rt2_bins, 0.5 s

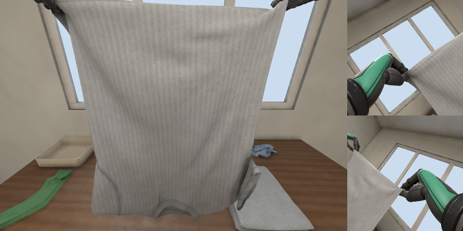R 468 -217 1523, 58 58 -57, 41 40 82, 0, tips 17 38 125, 21 52 126, 5 49 126, -12 47 121, -28 49 109. L 465 239 1525, 71 -32 -63, -58 26 -77, 0, tips 14 -43 124, 22 -50 125, 4 -49 125, -13 -47 122, -28 -49 110. Base. Head 0 20. Camera 115 0 1424, 92 0 -38, 0 -100 0

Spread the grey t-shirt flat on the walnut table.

0 128 128 129 128 128 128 255 128 128 128 128 128 128 128 128 128 128 128 128 128 128 128 128 128 129 128 128 128 255 128 128 128 128 128 128 128 128 128 128 128 128 128 128 128 128 128 128 128 128
